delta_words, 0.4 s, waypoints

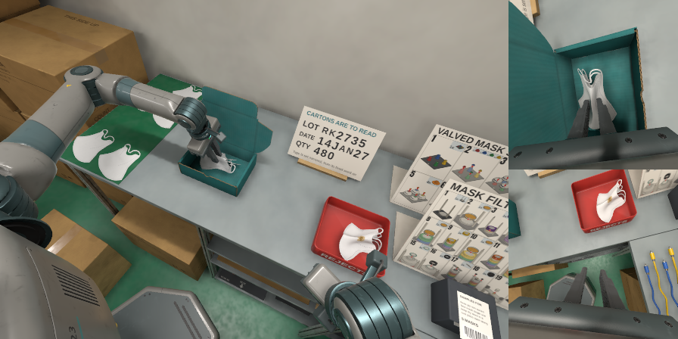R 184 590 98, 6 97 24, 69 14 -71, 31. L -92 701 577, 20 96 21, -37 27 -89, 18. Base. Camera 750, 6 80 60, 100 -7 0

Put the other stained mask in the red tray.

R right 0 L down 2 tipaway 0 open 28 B500500500
